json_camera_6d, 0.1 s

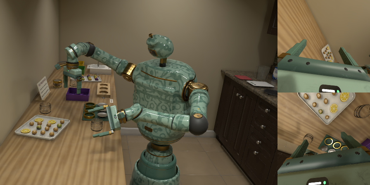R -377 -22 1513, -10 94 32, -75 -28 59, 110. L -213 143 1247, -97 22 -11, -24 -90 35, 110. Base. Camera 1596, 10 -94 -32
{"right": {"position": [-0.377, -0.022, 1.513], "rotation": [-0.650, 0.185, -0.737, -0.753, -0.285, 0.593], "gripper": 0.110}, "left": {"position": [-0.213, 0.143, 1.247], "rotation": [0.024, -0.366, -0.930, -0.243, -0.905, 0.350], "gripper": 0.110}, "base": [0.000, 0.000, 0.000]}

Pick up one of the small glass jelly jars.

{"right": {"position": [-0.376, -0.022, 1.513], "rotation": [-0.650, 0.185, -0.737, -0.753, -0.284, 0.593], "gripper": 0.110}, "left": {"position": [-0.244, 0.114, 1.292], "rotation": [-0.040, -0.694, -0.719, -0.120, -0.711, 0.693], "gripper": 0.110}, "base": [0.000, 0.000, 0.000]}
